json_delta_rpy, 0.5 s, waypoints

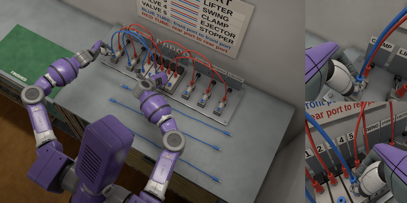R 711 122 102, 46 49 -74, 71 -70 -2, 1, tips 12 36 124, 16 59 126, 6 45 63, -11 43 56. L 711 395 102, 48 -49 -73, -70 -71 2, 2, tips 13 -34 125, 16 -58 126, 7 -45 63, -10 -43 56. Base. Camera 16 -322 1482, 36 25 -90, 52 -86 -3

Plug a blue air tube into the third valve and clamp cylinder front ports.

{"right": {"position": {"x": 0.0, "y": 0.0, "z": 0.1}, "grip": 0.00, "thumb": {"thumb_x": 2.1, "thumb_y": 12.8, "thumb_z": -3.9}, "index": {"index_x": 2.1, "index_y": -13.3, "index_z": -4.3}, "middle": {"middle_x": 0.0, "middle_y": -0.1, "middle_z": 0.4}, "ring": {"ring_x": 0.0, "ring_y": -0.5, "ring_z": 0.3}}, "left": {"position": {"x": 0.0, "y": 0.0, "z": 0.2}, "grip": 0.00, "thumb": {"thumb_x": 1.9, "thumb_y": -14.1, "thumb_z": -4.1}, "index": {"index_x": 2.3, "index_y": 13.8, "index_z": -4.8}, "middle": {"middle_x": 0.0, "middle_y": 0.0, "middle_z": -0.1}, "ring": {"ring_x": 0.0, "ring_y": -0.1, "ring_z": 0.0}}, "base": {"forward": 0.0, "left": 0.2, "turn_left": 0.0}}
